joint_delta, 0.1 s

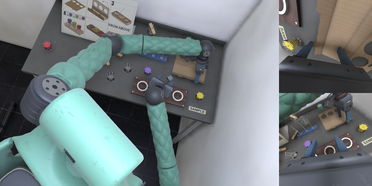R joints 19 10 -55 120 -12 -81 -139, 618 147 155, 75 25 -62, 31 -95 0, 56. L joints 51 24 -62 73 72 -85 -15, 848 81 27, -15 -27 -95, 79 55 -28, 82. Torso joints 870. Base. Camera 61 -101 1349, 31 22 -93, 76 -65 10

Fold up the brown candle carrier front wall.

R501499501500501499499500 L494489511460535491470498 T499 B500500500
